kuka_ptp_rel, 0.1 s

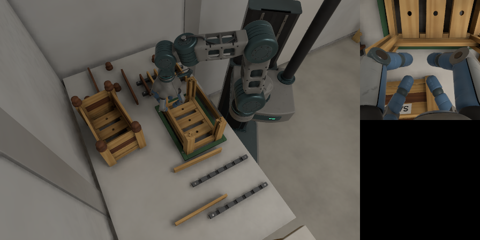R joints 24 56 1 107 1 72 -72, 264 -389 187, 0 -1 -100, 99 -15 0, 40, tips 0 -30 157, 29 0 157, 0 30 158, -30 0 158. Torso joints 587. Base. Camera 809 -260 979, -51 -7 -86, -15 99 1

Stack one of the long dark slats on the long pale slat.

PTP_REL {A1 3.05, A2 -1.09, A3 2.60, A4 -3.77, A5 0.20, A6 1.29, A7 -1.91}
GRIP(39.9)
